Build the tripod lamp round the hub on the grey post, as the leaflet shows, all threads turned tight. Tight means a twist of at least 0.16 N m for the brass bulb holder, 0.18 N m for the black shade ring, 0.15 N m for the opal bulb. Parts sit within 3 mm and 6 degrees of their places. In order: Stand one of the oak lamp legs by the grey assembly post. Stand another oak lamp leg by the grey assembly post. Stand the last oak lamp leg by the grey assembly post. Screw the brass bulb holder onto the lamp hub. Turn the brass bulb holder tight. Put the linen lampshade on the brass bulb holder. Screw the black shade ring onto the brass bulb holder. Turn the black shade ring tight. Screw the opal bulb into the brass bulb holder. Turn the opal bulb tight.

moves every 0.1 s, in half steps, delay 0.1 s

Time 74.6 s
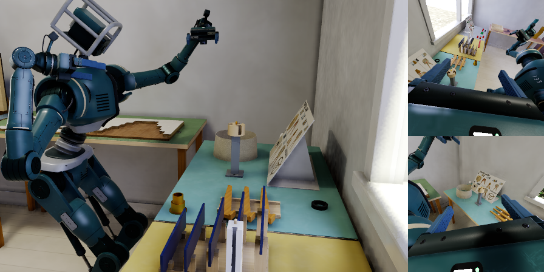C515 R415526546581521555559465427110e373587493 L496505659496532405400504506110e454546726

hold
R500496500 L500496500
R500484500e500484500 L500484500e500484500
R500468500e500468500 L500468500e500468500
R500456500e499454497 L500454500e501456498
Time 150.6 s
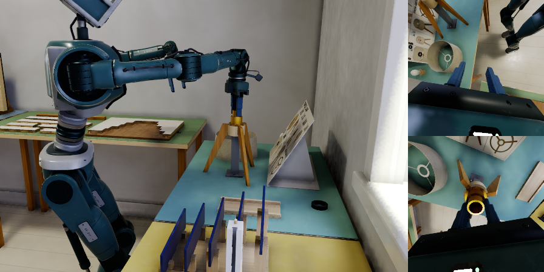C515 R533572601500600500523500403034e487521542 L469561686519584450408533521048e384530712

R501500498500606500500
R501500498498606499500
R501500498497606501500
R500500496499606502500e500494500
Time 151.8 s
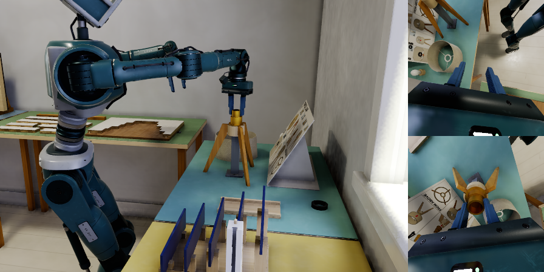C515 R533572601501600501419500558034e487520542 L469561686519584449408533521048e384530712

R497502497499606502500
R496502499499606502500
R498502499499606502500
R498502499499606502500
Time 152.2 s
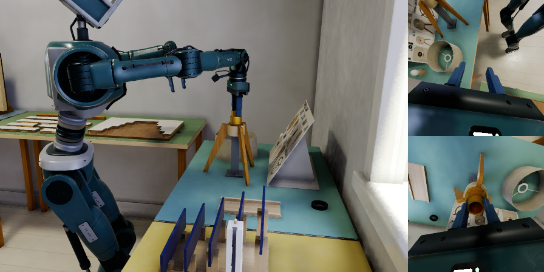C515 R533572601501600501496499600034e487519542 L469561686519584450408533521048e384530712

R498502499499606502500e499492504
R498502499499606502500
R498502499499606502500
R498502499499606502500
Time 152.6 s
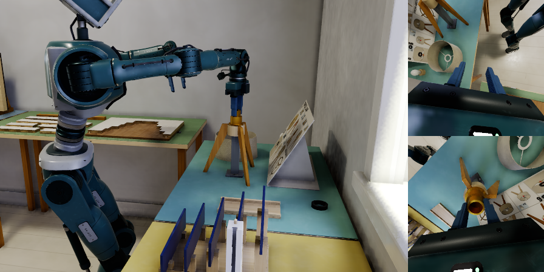C515 R533572601501600501570499572034e487518542 L469561686519584450408533521048e384530712

R498502499499606502500
R498502499497606501500e497494503
R498502499497606501500
R498502499499582502500
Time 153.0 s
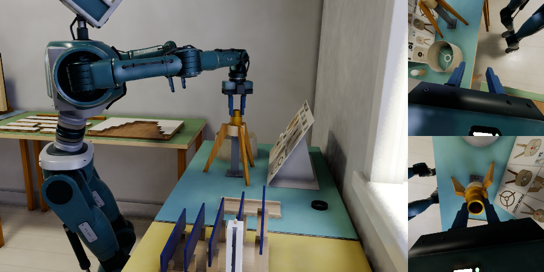C515 R533572601501600500600499509034e487518542 L469561686519584450408533521048e384530712

R498502499500538500500
R498500499500510500500
hold
hold
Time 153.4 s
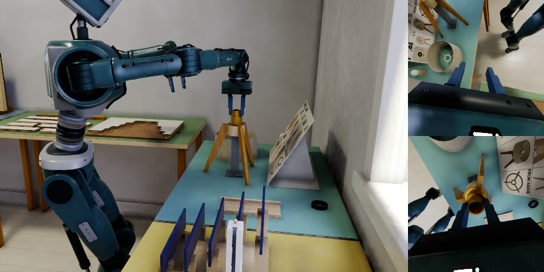C515 R533572601501600500596499472034e487518542 L469561686519584450408533521048e384530712

R500500500499498502511
hold
hold
hold
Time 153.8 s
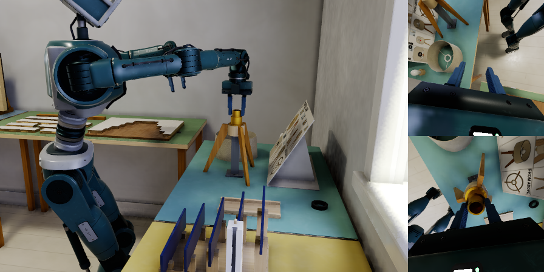C515 R533572601500600500596500473043e487518542 L469561686519584450408533521048e384530712

R500500500500476500500
R500500500500434500500
R501500498500404500500e500498500
R500500500500396500500
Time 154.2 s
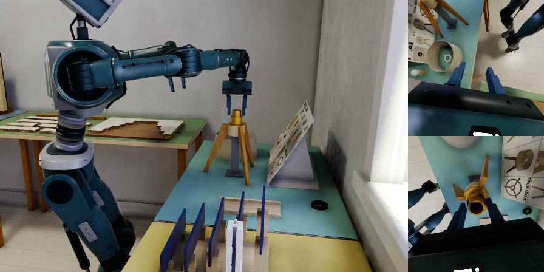C515 R533572601500600500600500496045e487518542 L469561686519584450408533521048e384530712

R500498500500394500500
R500500500500394500500
R500500500500394500500e499500497
R500500500500394500500
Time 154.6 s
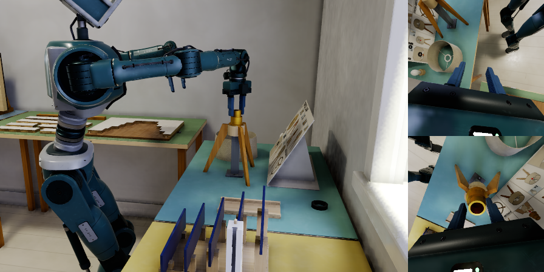C515 R533572601500600500565500576045e487519542 L469561686519584450408533521048e384530712

R500500500500394500500
R500500500500394500500
R500500500500394500500e500500500
R500500500500394500500
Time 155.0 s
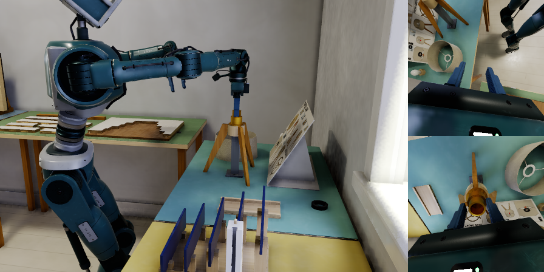C515 R533572601500600500500500600045e487520542 L469561686519584450408533521048e384530712

R500500500500394500500
R500502500500394500500
R500500500500418500500e499494502
R500500500500462500500
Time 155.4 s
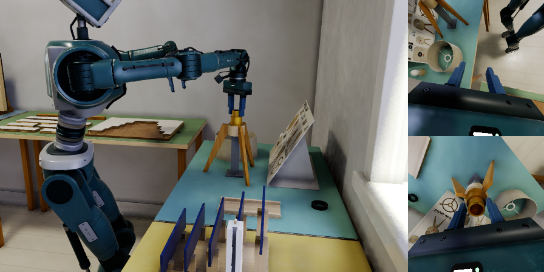C515 R533572601500600500428500569045e487520542 L469561686519584450408533521048e384530712

hold
hold
R500500500500500500500
hold
hold
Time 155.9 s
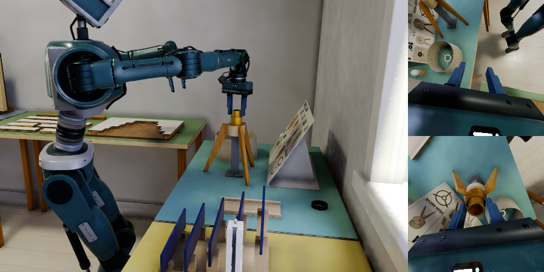C515 R533572601500600500417500556045e487519542 L469561686519584450408533521048e384530712

R500500500500500500480
hold
hold
hold
hold
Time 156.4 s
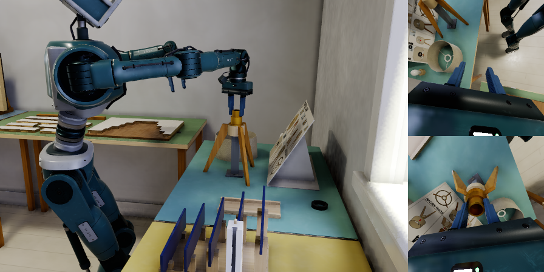C515 R533572601500600500417500556035e487519542 L469561686519584450408533521048e384530712

hold
R500500500500522500500
R500500500500560500500
R500500500500584500500
R500500500500592500500
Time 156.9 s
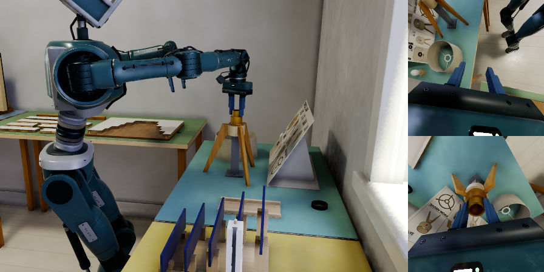C515 R533572601500600500437500578035e487520542 L469561686519584450408533521048e384530712

R500500500500594500500
R501500498500592500500e500492500
R501500498500592500500
R501500498500594500500
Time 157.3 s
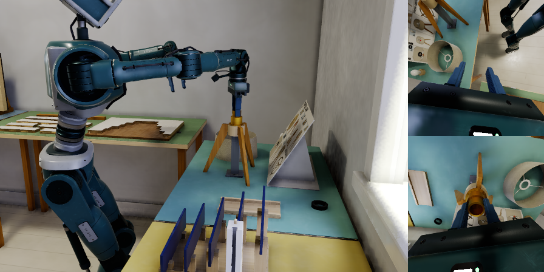C515 R533572601500600501502499600035e487519542 L469561686519584450408533521048e384530712

R501500498498594499500
R501500496498594499500
R501500496499594502500e499496502
R500500496499594502500
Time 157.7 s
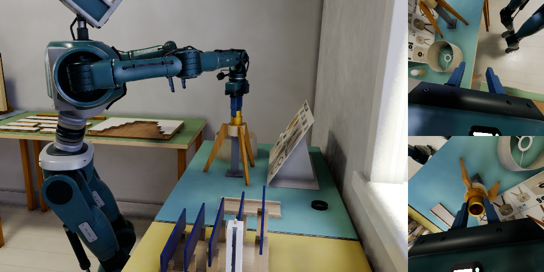C515 R533572601500600501567499574035e487519542 L469561686519584449408533521048e384530712

R500500496497586501500
R500500496497572501500
R497500497498564499500e499490502
R497500497500562500500
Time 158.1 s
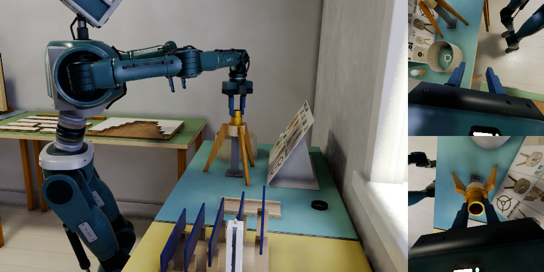C515 R533572601500600500596500529034e487519542 L469561686519584449408533521048e384530712

R497500497499546502500
R499500497499522502500
hold
hold
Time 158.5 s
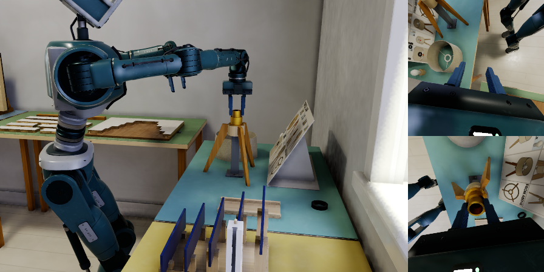C515 R533572601501600501600499496034e487518542 L469561686519584450408533521048e384530712

hold
R497500497497502501500
R497502497497514501500
R499502497499526502500
R499502497499520502500
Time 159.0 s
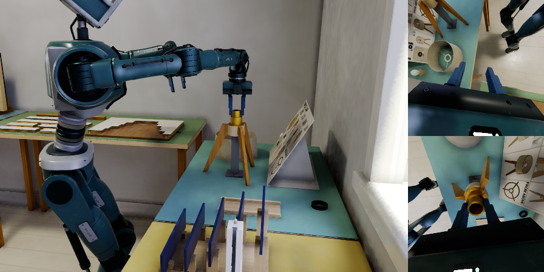C515 R533572601501600501599499488034e487518542 L469561686519584450408533521048e384530712

hold
hold
R497502497497500501511
hold
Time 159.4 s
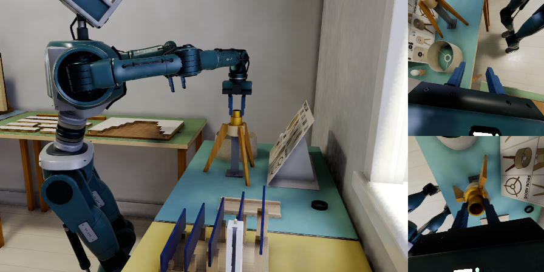C515 R533572601501600501598499482034e487518542 L469561686519584450408533521048e384530712

hold
R500500500
R499500502500492500500
R499500502500456500500
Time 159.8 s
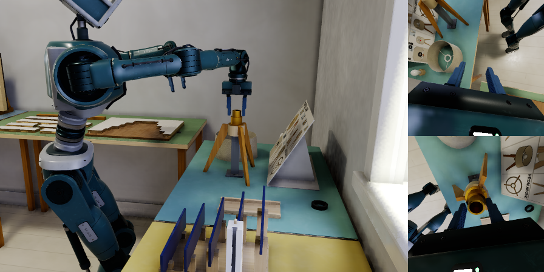C515 R533572601500600500598500482045e487518542 L469561686519584450408533521048e384530712

R500500500500426500500
R501500498500446500500
R500500500500480500500
hold
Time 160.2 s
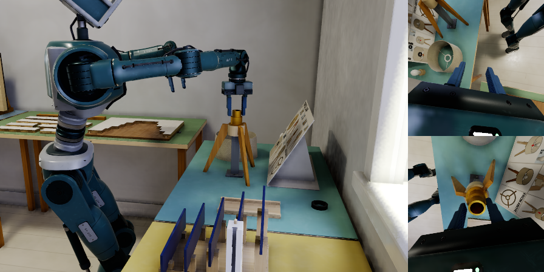C515 R533572601500600500598500519045e487519542 L469561686519584450408533521048e384530712

hold
R500498500500500500480
hold
hold
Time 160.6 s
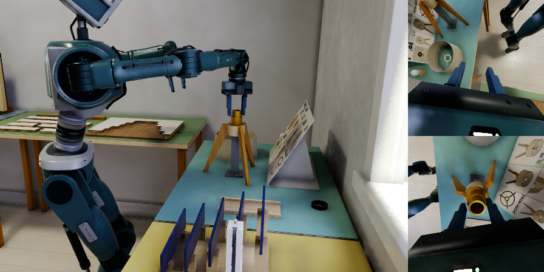C515 R533572601500600500598500521041e487519542 L469561686519584450408533521048e384530712

hold
hold
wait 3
R498502499499504502500
R498502499499516502500
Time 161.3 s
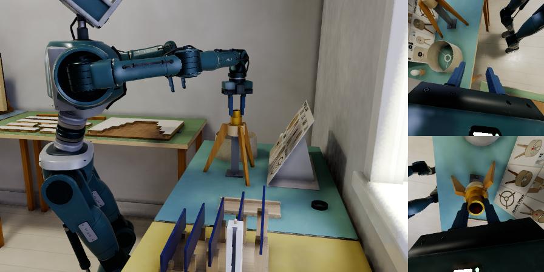C515 R533572601501600500598499521034e487518542 L469561686519584450408533521048e384530712

R498502499500526500500e501494503
R498502499500520500500
hold
hold
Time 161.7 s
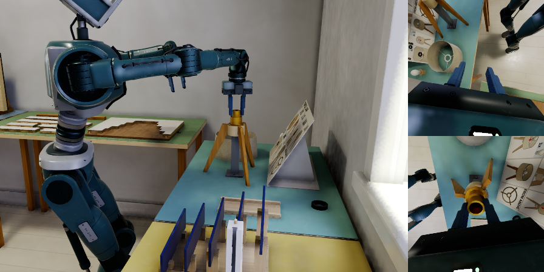C515 R533572601501600500600499507034e487518542 L469561686519584450408533521048e384530712

hold
R500502500499502502500
R500502500499516502500
R498500499500528500500
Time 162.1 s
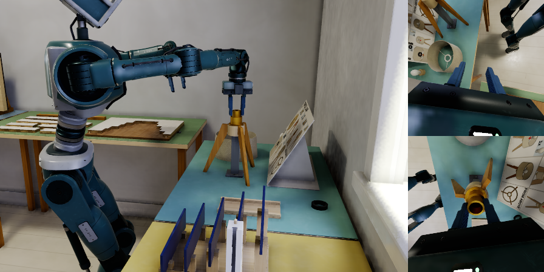C515 R533572601500600500600500502034e487518542 L469561686519584450408533521048e384530712

R498500499500520500500
hold
hold
R500500500500500500511
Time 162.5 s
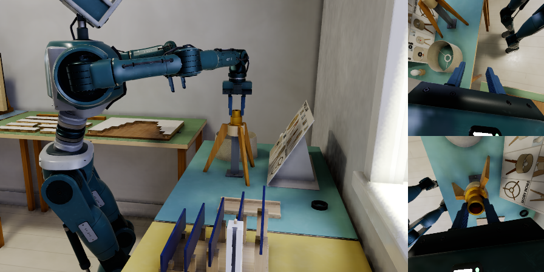C515 R533572601501600500600499493034e487518542 L469561686519584450408533521048e384530712

hold
hold
R501500498
R501500498499494502500
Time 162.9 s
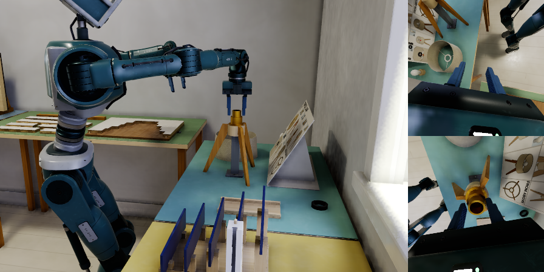C515 R533572601501600500600499493045e487518542 L469561686519584450408533521048e384530712

R500500500500468500500
R499500502500438500500
R500500500500424500500
R500500500500422500500e500498500
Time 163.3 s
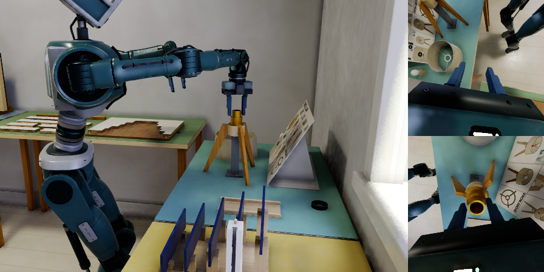C515 R533572601500600500595500532045e487519542 L469561686519584450408533521048e384530712

R500500500500422500500
R500498500500428500500
R500500500500456500500
hold
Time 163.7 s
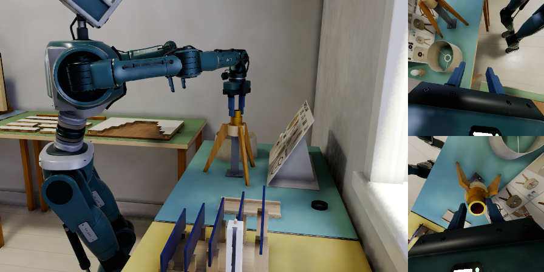C515 R533572601500600500570500571045e487519542 L469561686519584450408533521048e384530712

R500500500500498500500
hold
R500500500500500500480
hold
hold
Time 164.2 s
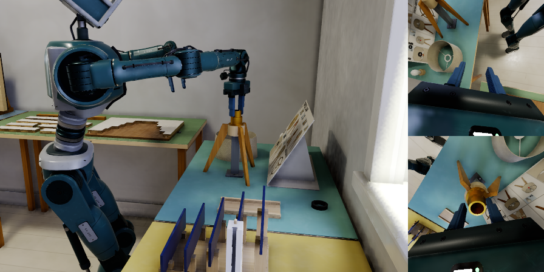C515 R533572601500600500568500573040e487519542 L469561686519584450408533521048e384530712

hold
hold
hold
R500500500500504500500
R500500500500522500500
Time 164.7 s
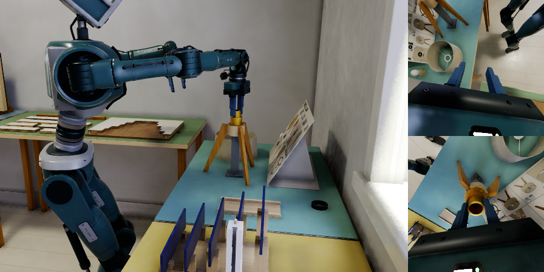C515 R533572601500600500568499573034e487519542 L469561686519584450408533521048e384530712

R498502499500542500500
R499502497499554502500e499494502
R499502497499560502500
R499500497497562501500
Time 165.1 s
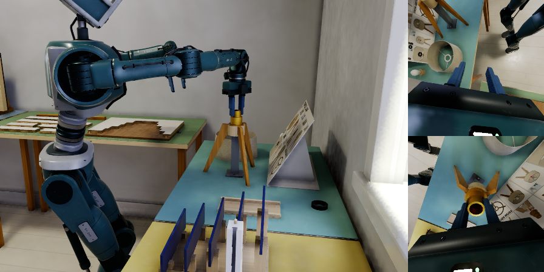C515 R533572601500600501587499549035e487518542 L469561686519584449408533521048e384530712

R499500497497558501500
R497500497500536500500
R497500497500516500500
hold
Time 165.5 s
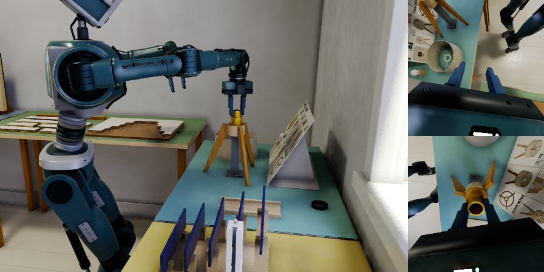C515 R533572601501600500598499519035e487518542 L469561686519584449408533521048e384530712

hold
R497500497499502502522 L500500500500500500490
hold
hold
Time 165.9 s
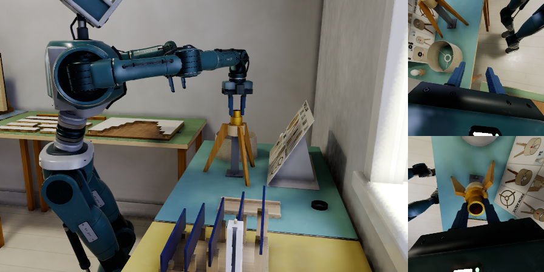C515 R533572601500600500598500518039e487518542 L469561686519584449408533521043e384530712

R500500500
L500500500
hold
R500498500
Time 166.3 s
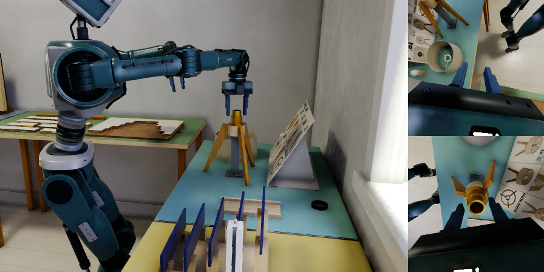C515 R533572601500600500599500517056e487518542 L469561686519584449408533521038e384530712

R500486500 L511498498500494504500
R500470500 L529496498499486508500
R506454496501502498500 L548504497500474513500
R514442486501504496500 L564514494501460515500
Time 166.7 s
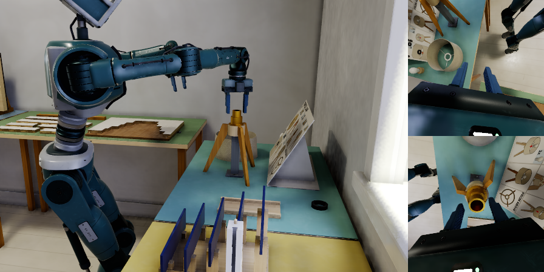C515 R533568601500600500599500517056e487515542 L473561686519585451405529513038e391532712

R533438463503510491500 L579526493498446516500
R554442441505516487500e501464458 L590536493496436516500
R568452427506520485500 L588544494498428512500
R572458420506522483500 L581548496497424507500
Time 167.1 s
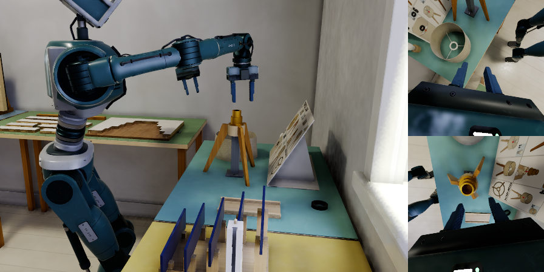C515 R542555591508600503599492508056e487509534 L491567684527587460405517472038e404537710

R572462416507522481500 L571548499497424501500
R573464414506522479500 L564550500496424499500
R575466415506522479500 L555552501496422494500
R574468417508522479500e498488461 L550552504496422492500
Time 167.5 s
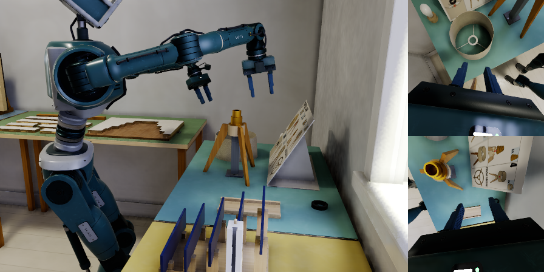C515 R555548574521598505598479492056e487507525 L504577684542588476431513429038e408540709

R569472417507520481500e497490467 L543554505497424490500
R568476421507520481500e497496473 L539554504497424490500
R561488433504518482500 L537556505497426490500
R550500451504514484500 L536554507495430490500
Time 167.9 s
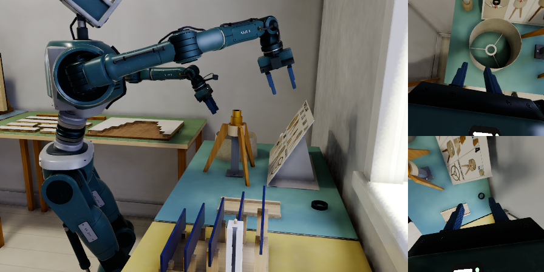C515 R571541556536593505591466476056e487505518 L514589684553585502482514403038e413545706

R535512470503508491500 L533552510496442492500
R521516489501504496500 L529546509498454493500
R509512499 L521538508498470495500
R502504501 L514528507499486497500
